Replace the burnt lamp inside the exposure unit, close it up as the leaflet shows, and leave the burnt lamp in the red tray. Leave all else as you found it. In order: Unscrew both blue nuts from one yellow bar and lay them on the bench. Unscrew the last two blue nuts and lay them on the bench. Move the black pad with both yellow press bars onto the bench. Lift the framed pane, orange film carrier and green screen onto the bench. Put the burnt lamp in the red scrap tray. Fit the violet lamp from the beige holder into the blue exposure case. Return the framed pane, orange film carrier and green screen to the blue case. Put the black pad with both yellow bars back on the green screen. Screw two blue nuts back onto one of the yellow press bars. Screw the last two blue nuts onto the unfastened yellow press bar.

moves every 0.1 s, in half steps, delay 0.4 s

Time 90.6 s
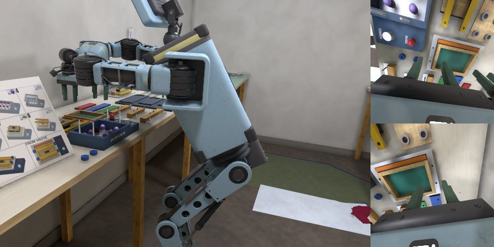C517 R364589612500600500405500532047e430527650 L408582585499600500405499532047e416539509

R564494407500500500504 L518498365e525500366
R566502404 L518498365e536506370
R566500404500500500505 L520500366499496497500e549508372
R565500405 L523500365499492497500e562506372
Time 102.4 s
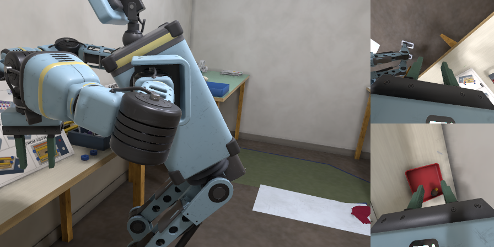C517 R310593500454588486415461535042e381528568 L423579402500600500402500478047e487539361

hold
hold
hold
B499498499
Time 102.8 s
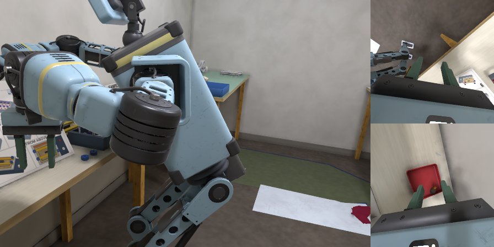C517 R310590501454588486415461535042e381527568 L423579402500600500402500478047e487539361

B495493495
B489487489
B483480484
B478475480
B475471477
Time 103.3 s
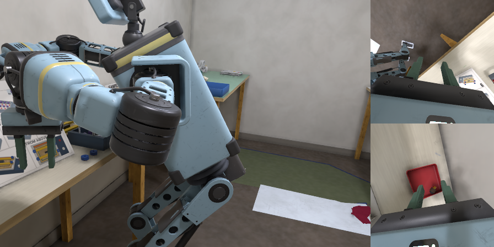C517 R311590501454588486415461535042e382527570 L423580402500600500402500478047e487539362

B473468475
B472467474
B473469475
B475471477
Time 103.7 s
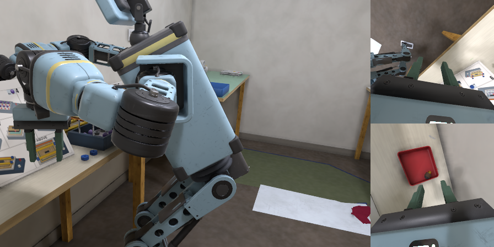C517 R317590522454588489417461540042e394527588 L424580417500600500401500484047e485539374

B478475480
B483480484
B488486488
B494492494
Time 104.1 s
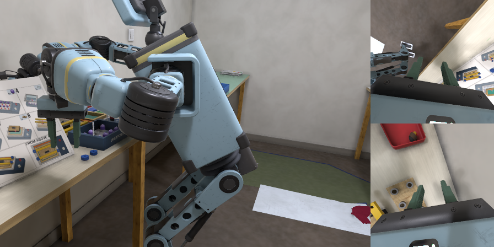C517 R329590551453588492420461546042e410527611 L427579438500600500400500491047e485539390

hold
hold
hold
hold
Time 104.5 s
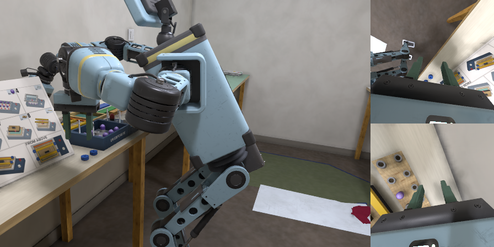C517 R338590568452588494423461550042e419527621 L430579450500600500400500496047e486539398

hold
hold
hold
R520500488505496487500
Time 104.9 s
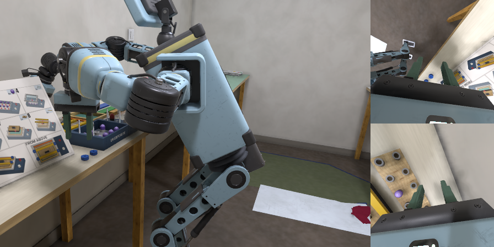C517 R337590567453588495422461550042e419527621 L430580450500600500400500496047e486539398

R544498476509490471506
R568496461511484454500
R583496453511482445500
R576502458508482450500
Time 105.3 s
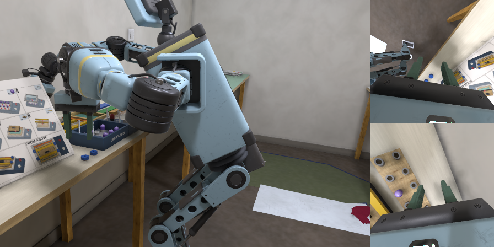C517 R339590566456590495420464549042e419527620 L430579450500600500400500496047e486539398

R555510472506486463500
R528516485504494479500
R509518496
R500514500
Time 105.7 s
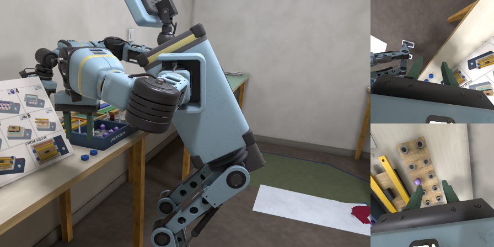C517 R353589558487599498408489537048e417528608 L430579450500600500400500496047e486539398

R499508502
hold
hold
R497518501500500500492
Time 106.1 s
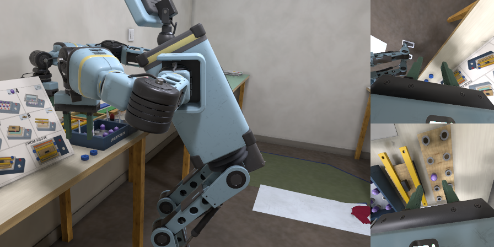C517 R358593556500600500406500533048e417531604 L430579450500600500400500496047e486539398

R495536504500500500485
R495548504
R494548503
R496542503
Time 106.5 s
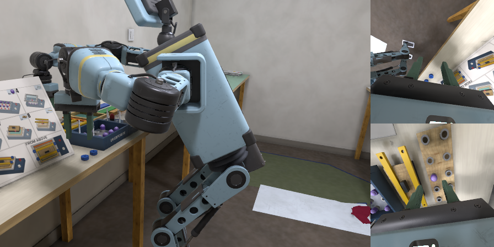C517 R358594556500600500406500533048e417532604 L430579450500600500400500496047e486539398

R499532502
R500524500
R501518498
R500510500
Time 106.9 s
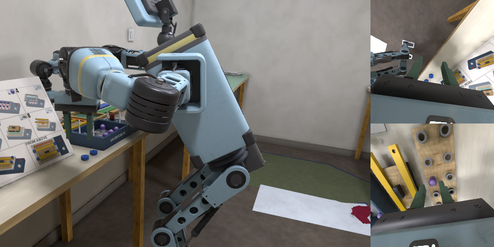C517 R357604557500600500406500533033e417538603 L430579450500600500400500496047e486539398

R500504500
hold
R500500500500500500482
hold
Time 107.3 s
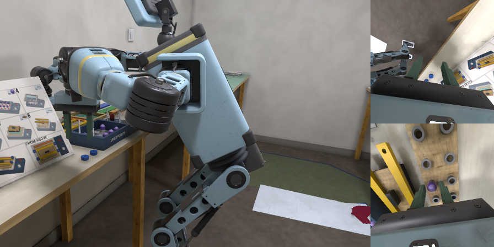C517 R357609557500600500406500533033e416540603 L430579450500600500400500496047e486539398

hold
hold
hold
R500500500500500500492
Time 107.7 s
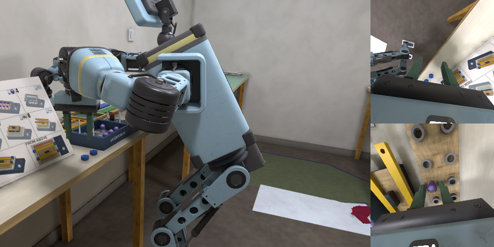C517 R357609557500600500406500533023e416540603 L430579450500600500400500496047e486539398

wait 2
R498490499
R498480499
R500470500
R500456500499500502500
R500444500
R503450499
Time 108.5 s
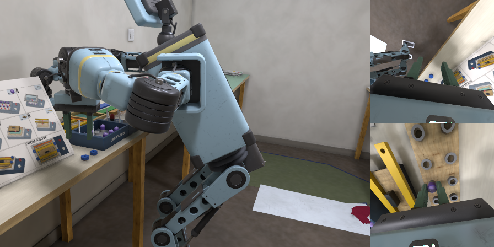C517 R357609557501600501406501533022e416540603 L430580450501600500400501496047e486539398

R510448494
R521450486
R527464483
R526482484
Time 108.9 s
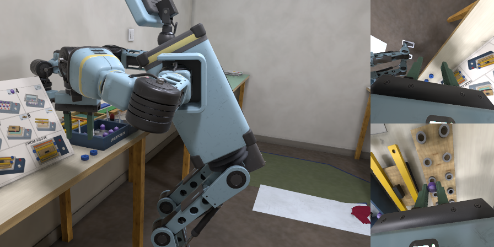C517 R357597556500600500406500533020e417534604 L430579450500600500400500496047e486539398

R516494490
hold
hold
hold
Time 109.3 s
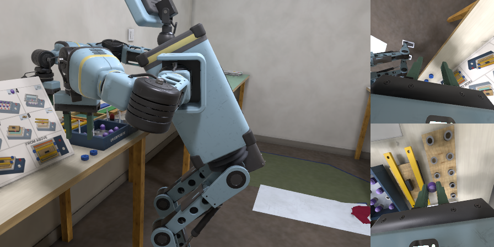C517 R362590553500600500406500533020e417529606 L430579450500600500400500496047e486539398

B495495496
B487487489
B479480484
B477478483
B481481486
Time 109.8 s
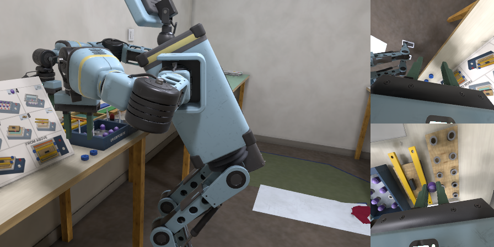C517 R363590553500600500406500533020e418528608 L430580451501600500400501496047e486539399

B490489492
hold
hold
hold
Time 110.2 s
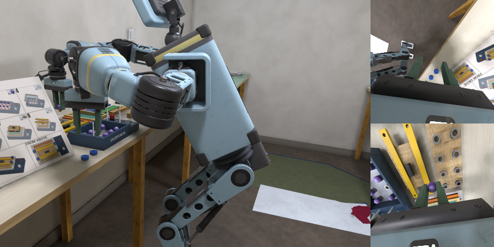C517 R373590569500600500407500537020e431528621 L435579463500600500400500501047e488539409

hold
hold
hold
hold
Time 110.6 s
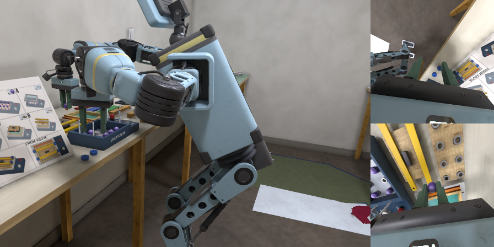C517 R374590570500600500408500538020e432528621 L435580464500600500400500501047e488539410

R520500488
R544500476500498500500
R568500465500496500500
R585500454500496500500
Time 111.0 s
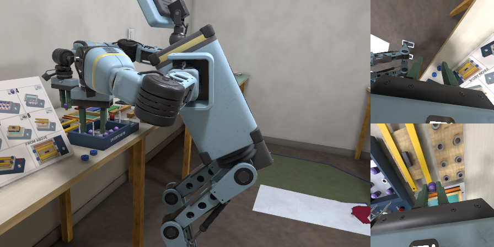C517 R374590571500600500408500538020e432528622 L436579464500600500400500501047e488539410

R593502447500496500500
R596502446
R597504449499496497500
R588510451499496497500e501486480
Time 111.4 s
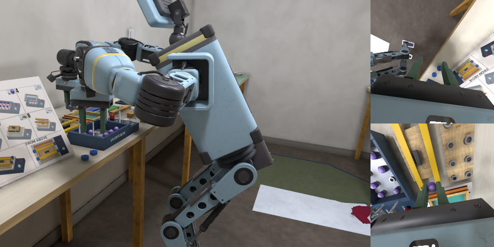C517 R388590563499600500407499536020e432525625 L436579465500600500400500501047e488539410

R561528464
R533542481500498500500
R512538495
R503524499
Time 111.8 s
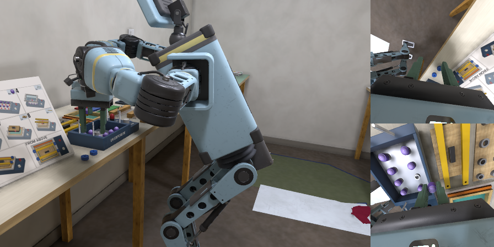C517 R409591552500600500406500533020e433522623 L436579465500600500400500501047e488538410

R500514500
R500508500
R500504500
hold
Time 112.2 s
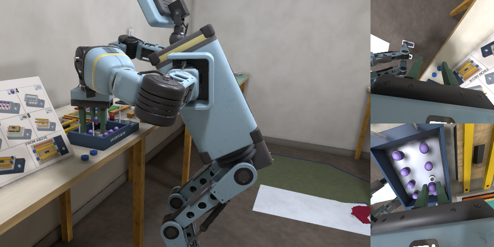C517 R413598549500600500406500533020e432525621 L436580465500600500400500501047e488538410

hold
hold
R500514500
R499526502
